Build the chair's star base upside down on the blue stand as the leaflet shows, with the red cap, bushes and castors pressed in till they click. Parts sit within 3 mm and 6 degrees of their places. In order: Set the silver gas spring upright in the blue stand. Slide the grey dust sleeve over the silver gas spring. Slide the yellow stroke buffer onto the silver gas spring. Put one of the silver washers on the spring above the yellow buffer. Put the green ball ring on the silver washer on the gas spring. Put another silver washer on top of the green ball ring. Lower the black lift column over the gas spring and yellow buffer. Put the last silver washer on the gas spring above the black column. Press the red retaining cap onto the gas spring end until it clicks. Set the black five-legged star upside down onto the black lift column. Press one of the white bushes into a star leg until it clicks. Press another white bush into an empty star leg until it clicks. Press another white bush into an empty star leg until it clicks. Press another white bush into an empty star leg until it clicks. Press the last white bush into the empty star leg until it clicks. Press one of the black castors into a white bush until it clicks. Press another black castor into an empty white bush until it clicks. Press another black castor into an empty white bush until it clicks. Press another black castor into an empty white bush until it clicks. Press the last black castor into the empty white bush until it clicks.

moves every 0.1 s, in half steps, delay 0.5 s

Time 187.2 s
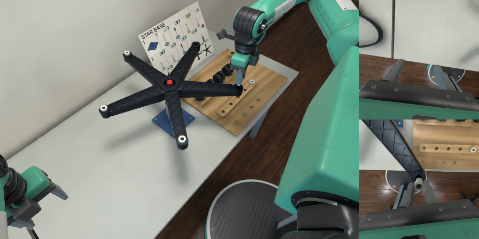C555 R550640390507600496553500585022e616588452 L418628277500600500569500572072e463584196

R500510500502500501500
R501510498
R503510499
R503512499
R503512499
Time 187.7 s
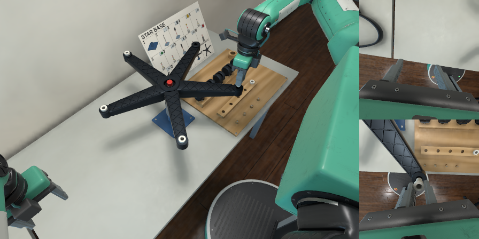C555 R551642390501600497553502585022e619590452 L419628277500600500569500572072e463584196

R503512499
R500512500499500502500
R500512500
R500510500501500503500
R500496500500500500500
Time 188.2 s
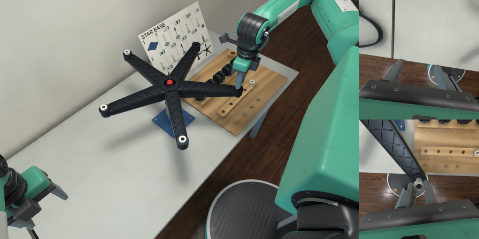C555 R551646390501600497553502585022e619591452 L419628277500600500569500572072e463584196

R498494499500500500500
hold
hold
R503500499
hold
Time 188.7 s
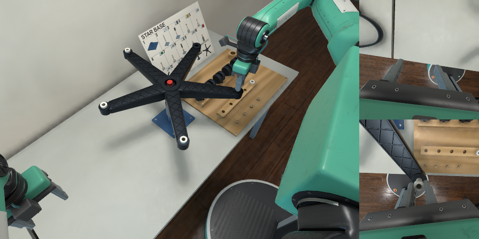C555 R551648390501600497553502585022e620592452 L419628277500600500569500572072e463584196

R500496500
R500482500
R500472500
R502468501
R502474501
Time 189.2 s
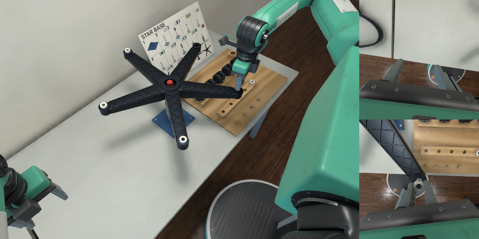C555 R551647390501600497553502585022e619592452 L419628277500600500569500572072e463584196

R503484499
hold
hold
hold
hold
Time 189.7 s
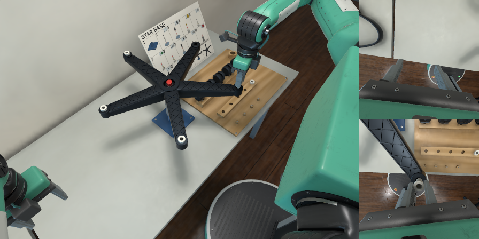C555 R550642390501600497553502585022e619590452 L418628277500600500569500572072e463584196

hold
hold
R500502500502500504500
R500506500503500509500
R501508498503500509500
R503510499
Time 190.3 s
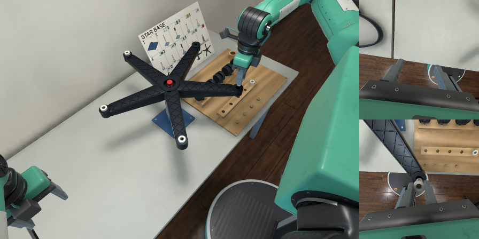C555 R550641390501600497553502585022e619589452 L418628277500600500569500572072e463584196

R503510499
R501510498
R501510498
R503510499
R503510499501500503500
R500512500
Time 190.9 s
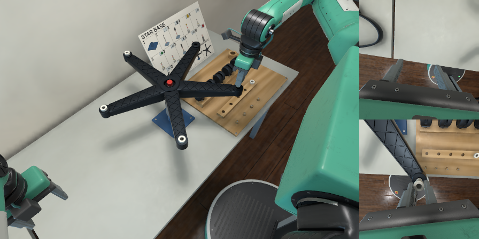C555 R550643390496600499553503585022e621591452 L419628277500600500569500572072e463584196

R500514500
R500512500
R502512501
R501498498500500500500
R500494500
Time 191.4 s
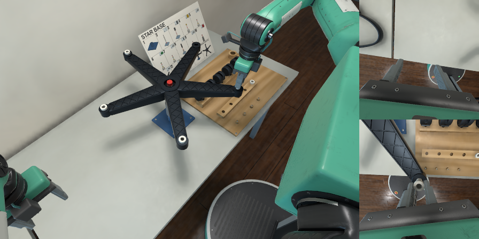C555 R550646390496600499553503585022e621592452 L419628277500600500569500572072e463584196

hold
hold
hold
hold
R500486500
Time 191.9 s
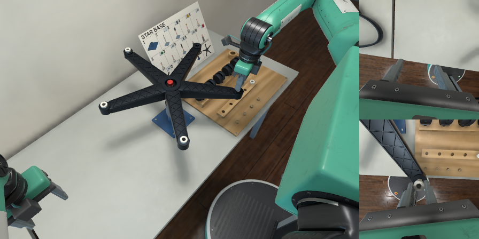C555 R550647390496600499553503585022e621593452 L419628277500600500569500572072e463584196

R500474500
R500470500
R501472498
R501482498
hold
hold
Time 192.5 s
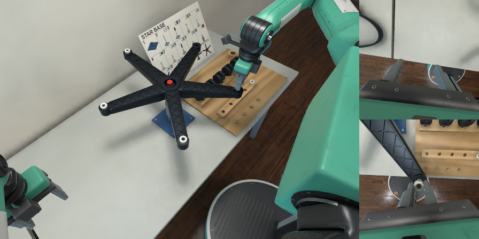C555 R550645390496600499553503585022e621592452 L418628277500600500569500572072e463584196

hold
R503498499
hold
R502502501504500508500
R501506503508500513500
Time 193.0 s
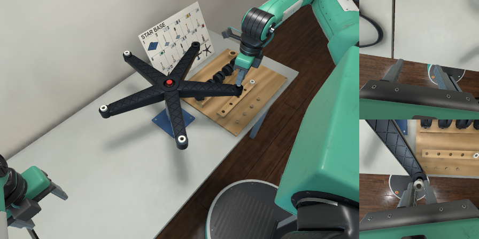C555 R550641390496600499553503585022e621590452 L418628277500600500569500572072e463584196

R502508501505500511500
R500508500
R500510500
R500512500
R503512499
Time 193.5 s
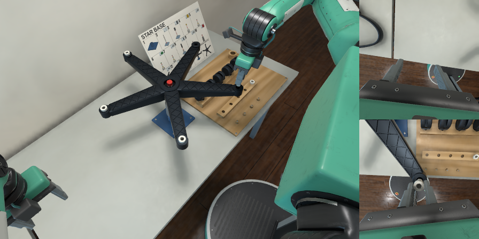C555 R550642390491600502553503585022e622591452 L418628277500600500569500572072e463584196

R503510499
R502510501
R500510500
hold
hold
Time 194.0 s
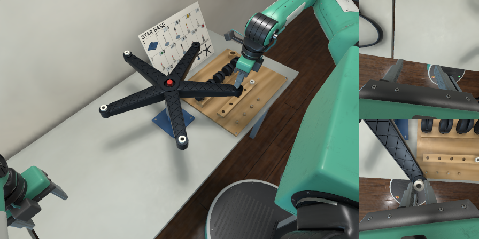C555 R550645390490599503553503585022e623592452 L418628277500600500569500572072e463584196

R503500499
hold
hold
R502502501
hold
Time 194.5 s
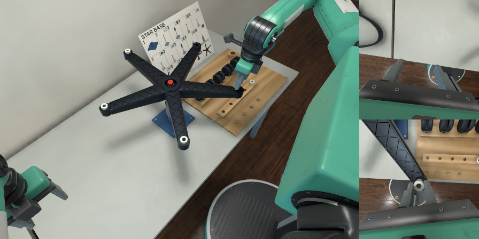C555 R549646390489599503553503585022e623593452 L418628277500600500569500572072e463584196

hold
R501500498502500501500
hold
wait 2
R499482502
R497464501
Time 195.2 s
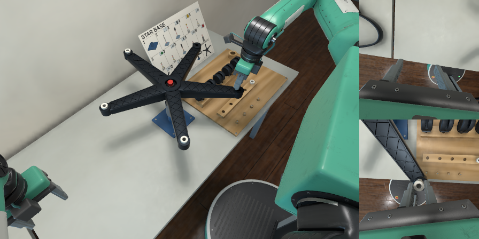C555 R550647390489599503553503585022e623593452 L419628277500600500569500572072e463584196

R497452501
R497450501e494472498
R496448499
R496450499
R497454501
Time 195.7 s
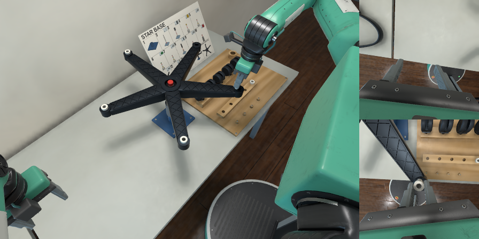C555 R549643391489599503553503585022e622592452 L418628277500600500569500572072e463584196

R499462502
R500478500
hold
hold
hold
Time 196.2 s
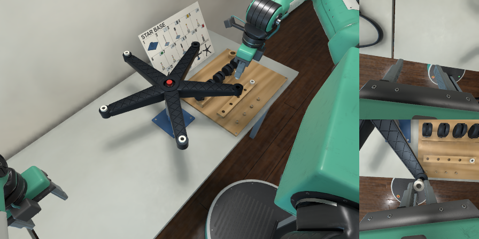C555 R547630391489599503553503585022e621586452 L418628277500600500569500572072e463584196

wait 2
R506500499
R508500498501500503500
R511502498502500504500
R511502498
R512502496501500503500
R511504498501500503500
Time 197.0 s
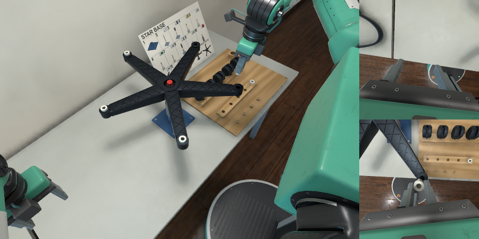C555 R547628391489599503553503585022e620585452 L418628277500600500569500572072e463584196

R508512498
R503518499
R500516500
R502508501
R503502499
